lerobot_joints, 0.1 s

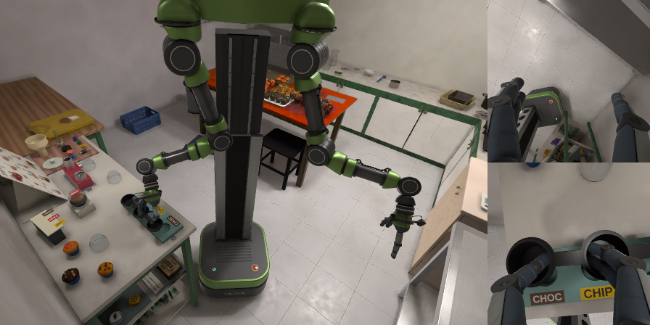R joints 78 -26 103 45 -86 43, 231 -420 80, 26 -27 -93, -72 -69 0, 55, tips 0 -36 145, 12 36 147, -12 36 147. L joints 54 15 79 39 -79 107, 439 593 168, 3 1 -100, 96 -28 2, 126, tips 0 75 145, 12 -74 147, -12 -74 147. Torso joints 833. Base. Camera 993 -86 1022, -77 9 -63, 7 100 5
{"right_j1.pos": 78.1, "right_j2.pos": -26.1, "right_j3.pos": 102.7, "right_j4.pos": 44.6, "right_j5.pos": -86.0, "right_j6.pos": 42.7, "right_grip.pos": 43, "right_thumb_x.pos": 0.0, "right_thumb_y.pos": -35.8, "right_thumb_z.pos": 145.0, "right_index_x.pos": 11.5, "right_index_y.pos": 35.7, "right_index_z.pos": 146.9, "right_middle_x.pos": -11.5, "right_middle_y.pos": 36.1, "right_middle_z.pos": 146.8, "left_j1.pos": 53.7, "left_j2.pos": 15.4, "left_j3.pos": 78.6, "left_j4.pos": 38.8, "left_j5.pos": -79.2, "left_j6.pos": 107.0, "left_grip.pos": 100, "left_thumb_x.pos": 0.0, "left_thumb_y.pos": 75.2, "left_thumb_z.pos": 145.4, "left_index_x.pos": 11.5, "left_index_y.pos": -74.1, "left_index_z.pos": 146.5, "left_middle_x.pos": -11.5, "left_middle_y.pos": -74.1, "left_middle_z.pos": 146.5, "t1.pos": 833.1, "forward.pos": 0.0, "left.pos": 0.0, "turn_left.pos": 0.0}

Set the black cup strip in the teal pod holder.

{"right_j1.pos": 83.1, "right_j2.pos": -28.9, "right_j3.pos": 101.7, "right_j4.pos": 43.1, "right_j5.pos": -87.9, "right_j6.pos": 35.2, "right_grip.pos": 32, "right_thumb_x.pos": 0.0, "right_thumb_y.pos": -27.4, "right_thumb_z.pos": 143.6, "right_index_x.pos": 11.5, "right_index_y.pos": 27.7, "right_index_z.pos": 145.8, "right_middle_x.pos": -11.5, "right_middle_y.pos": 28.4, "right_middle_z.pos": 145.8, "left_j1.pos": 53.7, "left_j2.pos": 15.4, "left_j3.pos": 78.7, "left_j4.pos": 38.7, "left_j5.pos": -79.2, "left_j6.pos": 107.0, "left_grip.pos": 100, "left_thumb_x.pos": 0.0, "left_thumb_y.pos": 75.2, "left_thumb_z.pos": 145.4, "left_index_x.pos": 11.5, "left_index_y.pos": -74.1, "left_index_z.pos": 146.5, "left_middle_x.pos": -11.5, "left_middle_y.pos": -74.1, "left_middle_z.pos": 146.5, "t1.pos": 833.1, "forward.pos": -0.2, "left.pos": 0.0, "turn_left.pos": 0.0}
